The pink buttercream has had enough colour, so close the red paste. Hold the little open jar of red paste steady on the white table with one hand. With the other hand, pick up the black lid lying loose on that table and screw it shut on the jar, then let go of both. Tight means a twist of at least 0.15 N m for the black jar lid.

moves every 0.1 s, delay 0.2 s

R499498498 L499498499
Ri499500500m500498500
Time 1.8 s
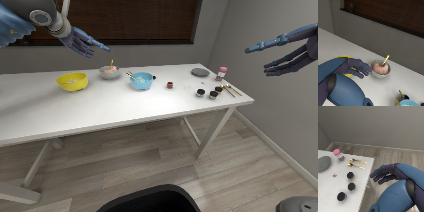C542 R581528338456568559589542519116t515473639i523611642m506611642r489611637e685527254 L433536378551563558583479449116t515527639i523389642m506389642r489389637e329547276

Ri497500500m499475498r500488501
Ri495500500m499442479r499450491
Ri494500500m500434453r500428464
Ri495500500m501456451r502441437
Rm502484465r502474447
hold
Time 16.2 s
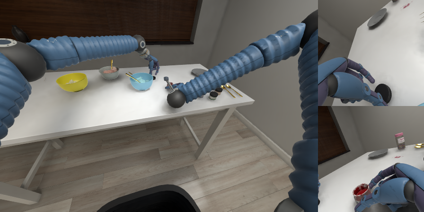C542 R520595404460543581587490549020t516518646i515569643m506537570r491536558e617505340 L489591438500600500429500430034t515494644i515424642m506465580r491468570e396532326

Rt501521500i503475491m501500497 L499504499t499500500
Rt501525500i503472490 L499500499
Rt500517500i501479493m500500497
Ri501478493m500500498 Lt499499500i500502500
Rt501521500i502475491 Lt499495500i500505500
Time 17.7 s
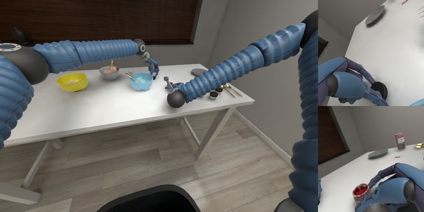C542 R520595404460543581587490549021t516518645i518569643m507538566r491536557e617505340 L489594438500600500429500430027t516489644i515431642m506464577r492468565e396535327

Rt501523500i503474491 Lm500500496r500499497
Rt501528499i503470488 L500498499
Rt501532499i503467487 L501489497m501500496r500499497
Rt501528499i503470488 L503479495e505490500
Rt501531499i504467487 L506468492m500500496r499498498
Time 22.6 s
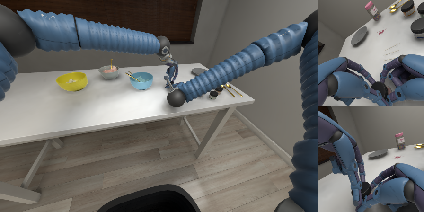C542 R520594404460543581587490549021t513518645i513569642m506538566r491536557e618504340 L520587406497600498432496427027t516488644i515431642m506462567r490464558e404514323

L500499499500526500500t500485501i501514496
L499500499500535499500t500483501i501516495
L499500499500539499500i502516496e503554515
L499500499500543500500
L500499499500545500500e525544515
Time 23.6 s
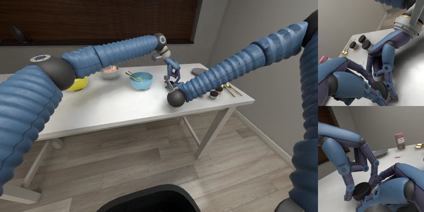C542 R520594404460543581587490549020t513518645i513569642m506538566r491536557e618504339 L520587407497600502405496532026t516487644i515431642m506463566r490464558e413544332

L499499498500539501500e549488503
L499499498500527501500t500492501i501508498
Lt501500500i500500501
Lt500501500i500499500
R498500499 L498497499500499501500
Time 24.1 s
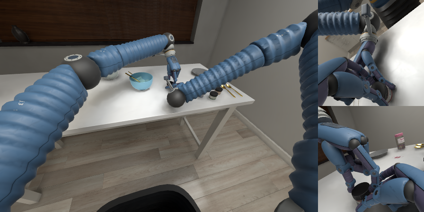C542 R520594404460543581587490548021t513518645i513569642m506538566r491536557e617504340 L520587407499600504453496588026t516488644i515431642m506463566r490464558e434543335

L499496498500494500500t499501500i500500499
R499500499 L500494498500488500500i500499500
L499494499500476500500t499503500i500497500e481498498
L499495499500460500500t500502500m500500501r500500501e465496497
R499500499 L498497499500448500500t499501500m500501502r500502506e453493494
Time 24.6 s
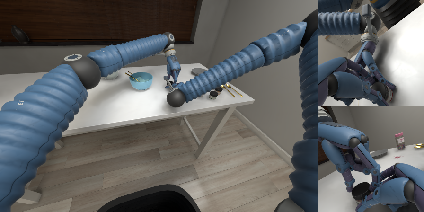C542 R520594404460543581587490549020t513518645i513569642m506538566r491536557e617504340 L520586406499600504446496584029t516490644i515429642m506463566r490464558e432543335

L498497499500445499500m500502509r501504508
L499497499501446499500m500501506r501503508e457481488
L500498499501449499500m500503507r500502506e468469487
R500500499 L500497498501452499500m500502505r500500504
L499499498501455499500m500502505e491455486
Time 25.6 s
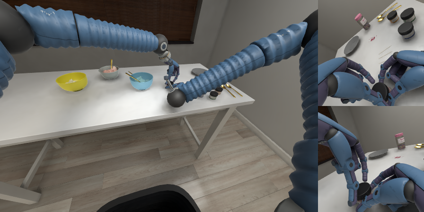C542 R520594404460543581587490549021t513518645i513569642m506538566r491536557e617504340 L520586406497600498422496438030t516491644i515427642m506466577r491468570e406509322

Rt497530498i504467487 L499500499501498500500t500496501i501506499m501501500r500500499e505499501
L499500499t500490501i501513497m501501497r500500496e504502502
L500500499500507500500t500483501i501517495m501500496
R499499499 L500500498500520500500m500500496r500500496
L499500499500532500500t499482501m500500496r500499496
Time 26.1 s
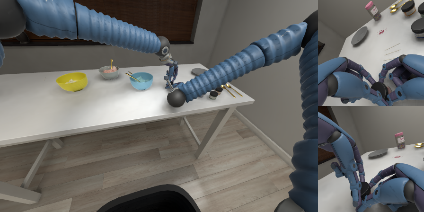C542 R520594404460543581587491549021t513518645i517569643m506538566r491536557e618504340 L520587407497600498432496426025t516489644i515432642m506465578r491468569e409502319

Rt498529499 L499501499500539500500i502516496m500500496e489564519
L500501498499542500500m500500496r500499497
L500501498499545499500m500500496r500499497e513558518
R500500500t499529499 L500501499499549499500
L500501499500551499500m501500496r500499497e538539516
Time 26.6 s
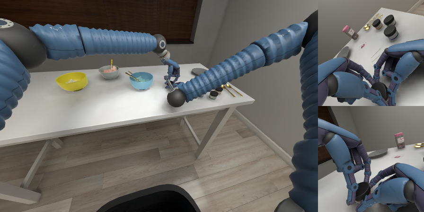C542 R520594404460543581587491548021t514518645i517569643m506539566r491536557e618504340 L520586407495600500404495473024t516488644i515432642m506464574r491467563e404525327

L500501498500552499500
R499499499 L500500498500553500500m501500496r500499498e556519512
L500501499499552500500
Rt500530498 L500500498499542500500e552505505
L499501498499529500500m500499496r500499499
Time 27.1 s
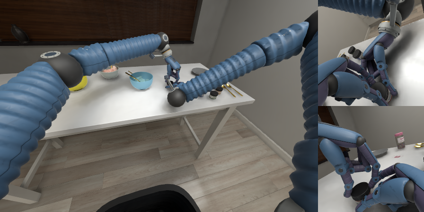C542 R520594404459543581587491549021t514518645i517569643m506538566r491536557e618504339 L520587407497600504419495559024t516487644i515432642m507464570r491466559e421542334

L498500498499516500500
R498499499
hold
hold
L499498498500500500500
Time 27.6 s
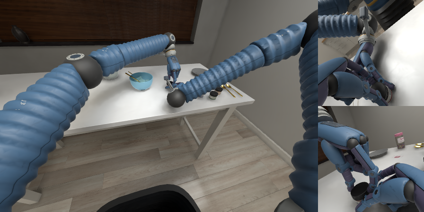C542 R520594404460543581587490548021t515518645i517569643m506538566r491536557e617504340 L520587407498600504453496588025t516487644i515432642m507463567r491464557e435543335

hold
R499498499
Rt501529499
L499498498500500500500
hold
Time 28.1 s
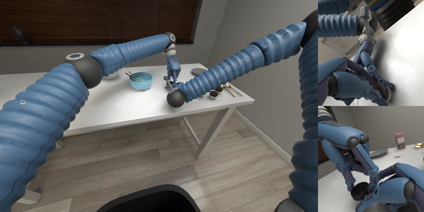C542 R520594404460543581587490548021t515518645i517569643m506538566r491536557e617504340 L520587406498600504453495588025t516487644i515432642m507463567r491464557e434542335

hold
Lt501483501
hold
L499499499t500492501i500508498m500500499
L500501499499501499500t499500500i500500501m500500499
Rt502526499i501470489 L500500498499500499500i500499500m500501500
Rt502520500i501475491 L500499498500499499500t500501500m501500500
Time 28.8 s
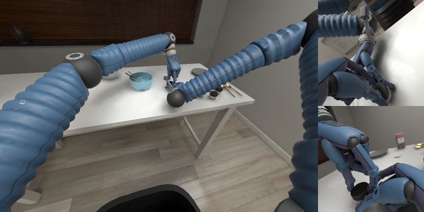C542 R520594404460543581587490549020t515518645i517569643m506538566r491536557e617504340 L520587406498600504453495588025t516487644i515432642m507463567r491464557e434542335

Rt502524499i502472489 L500497499500495499500i500500499m500499500
Rt501519500i501476492 L499495499500488500500t500501500i500499500m500499500
L499495499500475500500t499504500i500496500e481501499
L499496498500460500500e463497496
R499499499t500516501i502480494 L498497499501449499500t499502500i500497500m500500502r500502504e453495495
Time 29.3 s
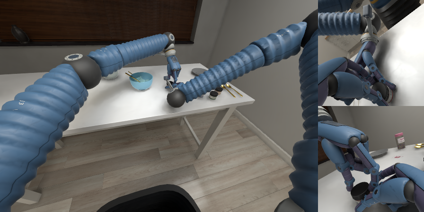C542 R520594404460543581587490549021t516517645i516569643m506538566r491536557e617504339 L520586406498600503446496584029t516490644i515430642m507462567r491464557e432543334

Rt501517500i503478493 L498496499501445499500t500499500m500503508r500502506
Rt501521500i503475492 L499497499500446499500m500503509r500501508e459481489
Rt500520500i502477492 L500498498500449499500t500499500m500503506r500501507
Rt500515500i501481494 L500498499501452499500m500500503r500502506e479461486
Rt500519500i502478493 L500498499501456499500m500500503r500502504
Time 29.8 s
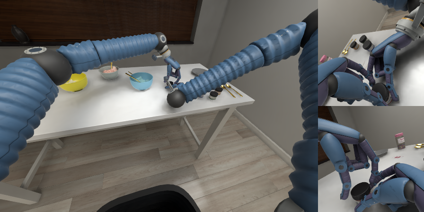C542 R520594404460543581587490549021t516517645i515569643m507538566r491536557e617504340 L520586406495600500401495512032t516493644i515426643m507465574r491466564e409536330

Rt501523500i503474491 L499498499501458499500e503446484
Rt500522500i502475492 L499501498501464499500t499497500i500504500m500501505
Rt500516500i502480494 L499501499501473500500t499494500i500506500r500500501
Rt500520500i502477492 L499502499501483500500t499491500i500506499m500501503
Rt500524500i503474491 L498502499501492500500t499495500i500506499e510491499
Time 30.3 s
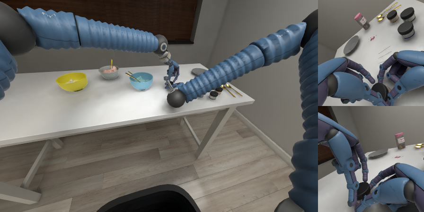C542 R520594404460543581587490549021t516517645i515569643m507538566r491536557e617504340 L520586406497600498422496438031t516492644i515427643m506465578r491469570e405510322

Rt501527499i503471489 L498500499m500501501r500500499
Rt501531499i503468487 L499500499500500500500t499491501i501511497m500501498r500500497
L499500499500507500500t500484501i502516495m500500496r500500496
Rt501527499i502471489 L500499498500519500500i502516495r500500496
Rt501530498i503468487 L499500499500530500500t499483502i501516496m501500496r500499496e485554517
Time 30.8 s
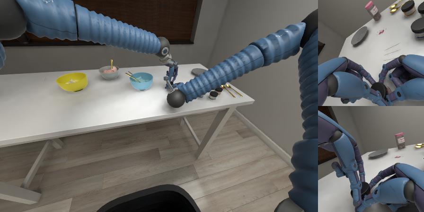C542 R520594404460543581587490549021t515517645i516569643m507538566r491536557e617504340 L520587407497600498432496426026t516489644i515431642m506464579r491468569e408503320

L499500499500537500500t499484501m501500496r500499496
L499500499500541500500r500499497e501561520
L499500499499545500500m500500496r500499497
L500500499499548499500m500500496r500499497e525551517
L500501498499549499500
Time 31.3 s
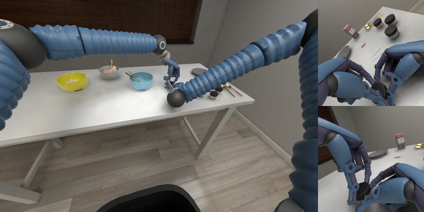C542 R520594404460543581587489548021t515518645i514569643m506538566r491536557e617504340 L520587407495600500404496471025t516488644i515432642m507464575r491467563e403525327

L500500498500547499500t497484501m500500496r500499497e541528513
L500501498500538499500
L500501498499526500500t495484501m500499496r500498498
L500500499499514500500
Lt493484501
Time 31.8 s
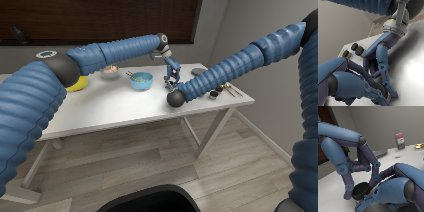C542 R520594404461543581587489548021t516518645i514569643m507538566r491536557e617504340 L520587406497600503412496548025t519487644i514432642m507464569r491466558e417541333

hold
Rt499530499m500499500
R499499498 L500501499500504499500t492484501
L500501499500509499500
Rt498529498i505469488 L500501499500514499500e520503503
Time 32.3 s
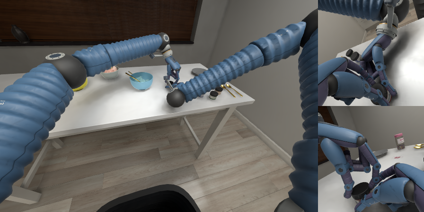C542 R520594404461543581587489548020t517518645i514569643m507538566r491536557e617504340 L520587407497600503418496557025t519487644i514432642m507463566r491464557e421542334

L500501499500514499500
Rt498528498i504468487 L501500498500512499500
Rt498525499i502470489 L501500497499508500500
Rt498519500i502475492r500500501
Rt497513500i502481494m501498501r500499502
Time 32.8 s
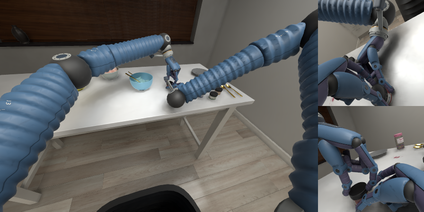C542 R521595404461543581587490548017t516521645i516567642m506538566r491536557e617504340 L519587407497600504429496570026t516490644i515435642m506463566r491464557e425543334

Rt497507500i502486497m501498502r500499503 Li502511496
R499498499500500500500t498502500i501490498m500497504r500498503
Rt499499500i501493499m500497505r500498504
Rm500497506r501498504
Ri501494499m500498506r501499504
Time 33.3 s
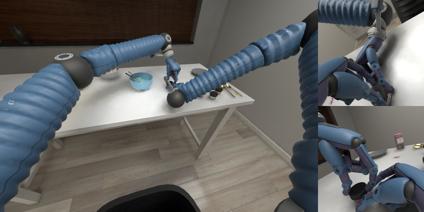C542 R521594404461543581587490547018t515519645i515567642m507537567r491535560e617504340 L519587407497600503431495572026t515490644i515435641m506463566r491464557e426543334

Ri501495499m500500503r500500502
Rt499501500i500498500m501500500r499500499 Lt499482501i501511497
Rt500499500i500501500m500501498r499501498
Rm500500498
Rt499498500r500500499
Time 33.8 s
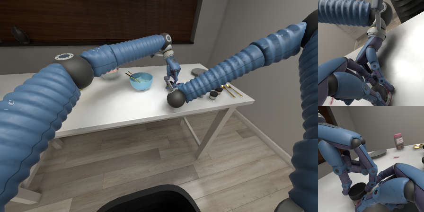C542 R521594404461543581587490547019t516518645i515568642m506536571r491533564e617504340 L519587407497600503431495572026t514490644i516435641m506463566r491464557e427543334

Ri500499500
Rt499497500i500501500 Lt500482502
Rt499494500i500504500m500499502r501499502
Rt499494499i501504499m500500503r501499503
Ri501503499m501500503r501499504 Lt501483501
Rt499497499m501500503r500499505 Lt501486501i500510497
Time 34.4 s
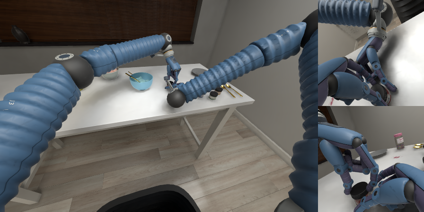C542 R521594404461543581587490548027t516512645i514573642m506535571r491532564e617504340 L520587407497600503431496572026t514489644i516434642m506463566r491464557e427543334

Rt500496499i500503500r500499506 L500500499500500499500t500495501i500504499
R500498498i500501501m500500503r500500507 Lt500500501i501500500
R501496494500499500500t499494499i500504501r500501506 L499499498500499499500t500501500i501500500
R504492489t499495499i500504500m500500503 L499496498500498499500
R508486483m500500503r500501501 L499488498500498499500i499500500
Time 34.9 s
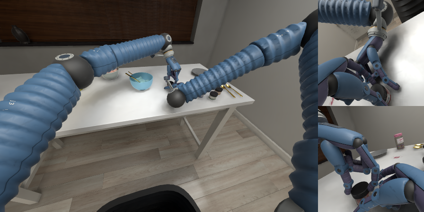C542 R521594403460544581587490548036t516506644i515577642m507536575r491531573e617504339 L520587406497600503430496572028t514491645i516432642m506463566r491464557e426543334

R513481478499500499500m500500503r500500497 L499478498500497500500t500501500i500498500
R523474481496500498500r500500496 L499465498500496500500t500505500i500493500m500501502r500501502e506485498
R531468487494501496500m500500502 L498456498500495499500t500506499i500491500m500499505r500502506e506480498
R535466491492501495500m500499502 L493451495501492497500t500504499i499493500m500501506r500502506e493479497
R534466494491501495500 L485449490502490495500t500501499m500501507r500502507e475481494
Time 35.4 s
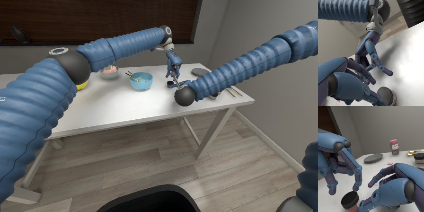C542 R531584395462549578587490549040t515503643i515581642m506536578r491532571e632498326 L520574406498600503426496567036t514495644i516426642m506463569r491465560e425536333

R530471495492501496500 L474456483503488492500m500501506r500502506e452488490
R523475496494501496500m500499501 L466464478503486489500m500501503r500502505e437495486
R513485497496501497500e517504484 L461472476504485488500m500500503r500501503e429503481
Re507506496 L461475474504486487500r500500502e430507477
L462477474504486487500m500500502e433509473
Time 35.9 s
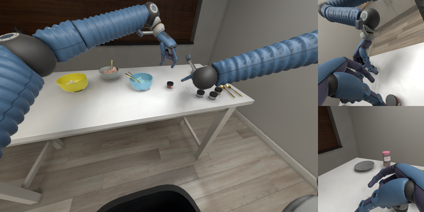C542 R545572393466560572587490549040t515503643i515581642m506535579r491532571e647496310 L509555400509599508414504550037t514495643i515423642m506464576r491469569e404529328

R500498500 L463477474504486487500m500501502e438507470
L467479476504488488500
R500496498 L472480479504490490500
L483491487502494494500
R500499499
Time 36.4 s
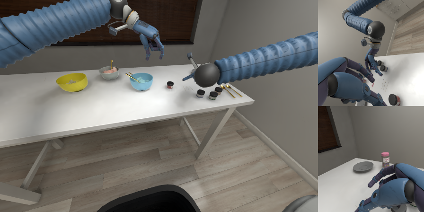C542 R546571393467561572587490549040t515503643i515581642m506535580r491532571e650497308 L492543388527594522406520529037t515495643i515423642m506464578r491468570e369531313

R500499500
L500499499
hold
L498497497
R499497498
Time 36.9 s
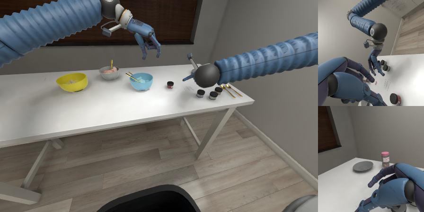C542 R546572393467561572587490549040t515503643i515581642m506535580r491532571e650497307 L489542386529593523406523526037t515495643i515423642m506464579r491468570e363533308

R499497497 L498497498
L499498498
L499498498
hold
hold
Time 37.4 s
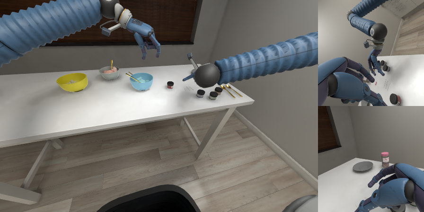C542 R546571392467561572587490549040t515503643i515581642m506535580r491532571e650497307 L489542386529593523406523526037t515495643i515423642m506464579r491468570e363533308

hold
hold
hold
hold
hold
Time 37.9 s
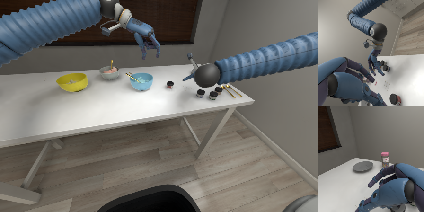C542 R546571392467561572587490549040t515503643i515581642m506535580r491532571e650497307 L489542386529593523406523526037t515495643i515423642m506464579r491468570e362533308

hold
hold
hold
hold
hold
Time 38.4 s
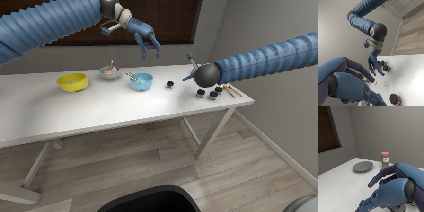C542 R546571392467561572587490549040t515503643i515581642m506535580r491532571e650497307 L489542386529593523406523526037t515495643i515423642m506464579r491468570e362533308

done
